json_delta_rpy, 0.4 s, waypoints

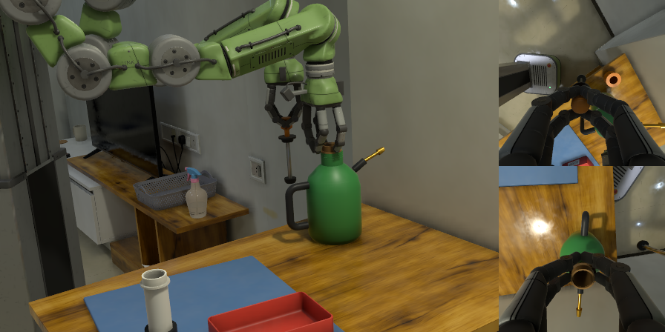R 580 42 217, 0 0 -100, -55 84 0, 0, tips 18 -7 146, 18 5 146, -18 26 146, -18 -24 146. L 485 192 241, 0 0 -100, 100 7 0, 0, tips 19 2 146, 18 -7 146, -18 -7 144, -18 3 144. Base. Camera 692 -1362 580, -19 94 -27, 98 17 -8

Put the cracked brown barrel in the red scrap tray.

{"right": {"position": {"x": 0.2, "y": 0.0, "z": 4.7}, "rotation": {"roll": -0.1, "pitch": -0.1, "yaw": 0.0}, "thumb": {"thumb_x": 0.0, "thumb_y": 3.2, "thumb_z": -1.1}, "index": {"index_x": 0.0, "index_y": -3.9, "index_z": -1.8}, "middle": {"middle_x": 0.0, "middle_y": -4.9, "middle_z": -1.4}, "ring": {"ring_x": 0.0, "ring_y": 4.9, "ring_z": -1.5}}, "left": {"position": {"x": -0.7, "y": 0.3, "z": 0.5}, "rotation": {"roll": 0.0, "pitch": -0.6, "yaw": 0.0}, "thumb": {"thumb_x": -0.8, "thumb_y": -22.8, "thumb_z": -14.9}, "index": {"index_x": 0.0, "index_y": 33.8, "index_z": -22.8}, "middle": {"middle_x": 0.0, "middle_y": 28.8, "middle_z": -18.8}, "ring": {"ring_x": 0.0, "ring_y": -28.8, "ring_z": -19.9}}, "base": {"forward": 0.0, "left": 0.2, "turn_left": 0.0}}
